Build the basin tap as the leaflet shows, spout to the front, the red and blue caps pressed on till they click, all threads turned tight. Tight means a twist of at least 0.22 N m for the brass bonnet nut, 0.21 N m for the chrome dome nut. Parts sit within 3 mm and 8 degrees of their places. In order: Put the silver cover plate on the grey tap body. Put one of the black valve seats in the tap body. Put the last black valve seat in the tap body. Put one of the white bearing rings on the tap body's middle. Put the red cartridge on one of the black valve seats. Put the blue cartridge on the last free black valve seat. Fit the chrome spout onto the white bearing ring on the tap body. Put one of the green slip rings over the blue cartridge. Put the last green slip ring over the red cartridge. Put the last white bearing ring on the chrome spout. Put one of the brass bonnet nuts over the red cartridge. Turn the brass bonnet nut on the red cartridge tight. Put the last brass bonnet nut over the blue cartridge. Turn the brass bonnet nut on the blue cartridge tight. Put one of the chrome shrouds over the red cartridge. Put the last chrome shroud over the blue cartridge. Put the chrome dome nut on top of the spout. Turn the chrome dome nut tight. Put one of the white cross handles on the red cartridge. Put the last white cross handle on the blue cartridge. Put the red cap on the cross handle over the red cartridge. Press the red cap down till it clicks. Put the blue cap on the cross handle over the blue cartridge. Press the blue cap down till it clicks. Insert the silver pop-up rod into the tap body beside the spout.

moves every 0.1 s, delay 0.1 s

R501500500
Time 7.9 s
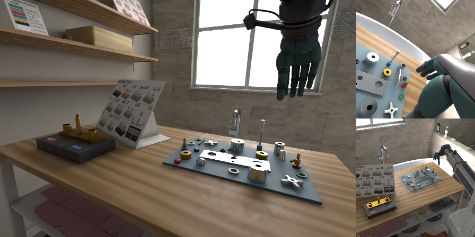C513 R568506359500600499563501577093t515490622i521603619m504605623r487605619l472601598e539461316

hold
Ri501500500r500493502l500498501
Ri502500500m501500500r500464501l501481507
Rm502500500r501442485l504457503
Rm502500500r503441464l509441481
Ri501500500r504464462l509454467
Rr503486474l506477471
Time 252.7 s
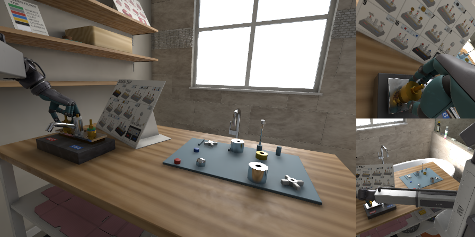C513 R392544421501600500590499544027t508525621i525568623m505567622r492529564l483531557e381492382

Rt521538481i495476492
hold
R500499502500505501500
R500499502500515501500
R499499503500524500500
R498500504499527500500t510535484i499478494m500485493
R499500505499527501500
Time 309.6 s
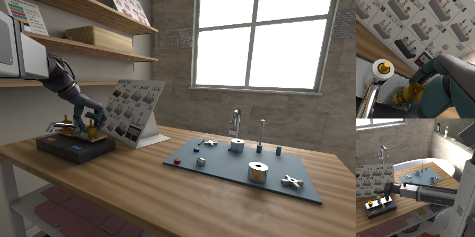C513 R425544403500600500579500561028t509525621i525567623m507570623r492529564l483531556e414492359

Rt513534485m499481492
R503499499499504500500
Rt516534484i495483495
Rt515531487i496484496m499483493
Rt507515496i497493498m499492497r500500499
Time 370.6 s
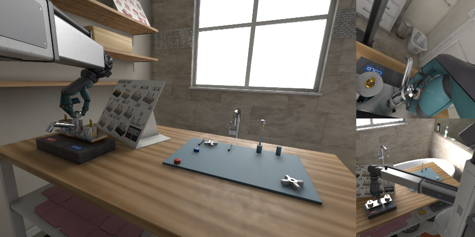C513 R409533412500600500423500436020t513529621i525564623m506563622r492530575l483531566e431482407

R502499499500551500500t505528488i496481494m500488495r500499496l501499496
R502499500500553500500t507528488i496482495r500499496l501499496
R502498500500553501500r500499496l501499496
R502499499500553501500r500499496l501500497
R502499499500553500500r500499496
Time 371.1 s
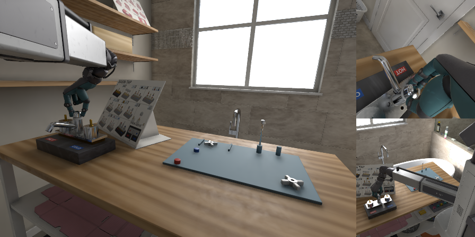C513 R409533412500600499403501526020t513529622i524563623m506563622r492529569l484530560e439482383

R501498499500552500500r500499496l500501499
R501498499501552501500
R501498499501552501500t508528488r500500497l500501499
R501498498501553500500
R500498499501553500500
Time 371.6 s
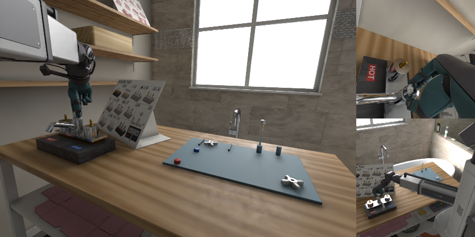C513 R409533412500600499467502595020t514529622i524564623m506563622r492528566l483531557e427482362

R499498499501553500500r499500497
R499498499501552500500
R499499499501552500500
R499499500500553500500
R499498500500553500500
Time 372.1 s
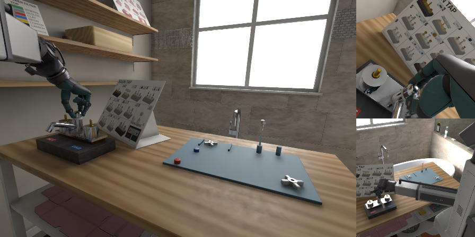C513 R409533412500600499560501580020t514529622i524564623m506563622r492528565l483531557e405482364

R499498501500553500500
R500499501500553500500t508529487m499489495r500501498
R500499501500553499500
R499499501500553499500
R500499502500549500500
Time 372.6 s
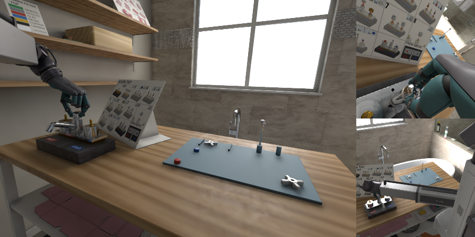C513 R409533411500600500600500505020t514529622i524564623m506563622r492529565l483531557e393482380

R500498502499532500500
hold
hold
hold
Rt505515495i499490498m500494498r500500499l501500500
R500499501500499500500t499500500i500501500m500501500r500499500l500500501
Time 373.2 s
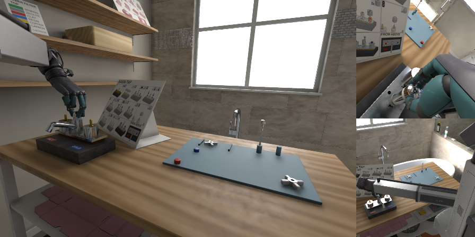C513 R409533411501600499595499468020t514529622i524564623m506563622r492529565l483531557e391482393

Rt500499500r499500500l500500501
R501499502500495500500r500501500l500500501
R501499501500477500500t500499500i499500500m500500499r500501499l501500500
R500499500501458500500m500500499r500500499
R500499500501449500500t501496500i500504500m500504500r500499500l500500501
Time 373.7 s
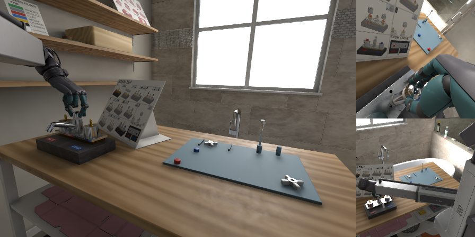C513 R409533412500600500600500501026t513527622i523567623m505567622r492529565l483531557e391482384

R500499500500446500500t501494500i500510499m501508500r500501506l500500502
R501499499500446500500t501496500i500507499r499501507l500500509
R502499499501447501500i500502499m501503500r499502509l500501507
R501500499501447501500t501500500r500501503l500500505
R501500500501447501500r500501503l500500502
